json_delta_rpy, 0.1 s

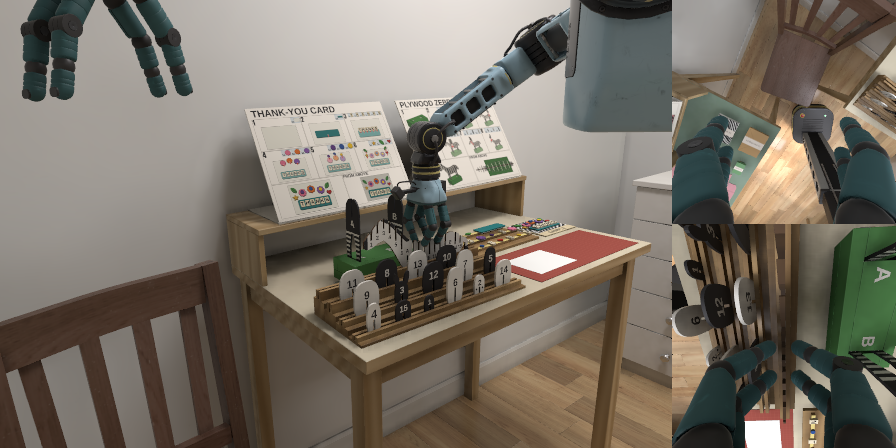R 396 -344 113, -1 0 -100, 85 -52 -1, 15, tips 19 -15 131, 19 15 131, -19 16 131, -19 -16 131. L 497 319 447, 0 0 -100, 0 -100 0, 112, tips 19 66 131, 19 -66 131, -19 -66 131, -19 66 131. Base. Camera 107 634 427, 45 -85 -26, -89 -45 -4

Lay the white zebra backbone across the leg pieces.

{"right": {"position": {"x": 0.2, "y": 0.4, "z": -0.6}}}
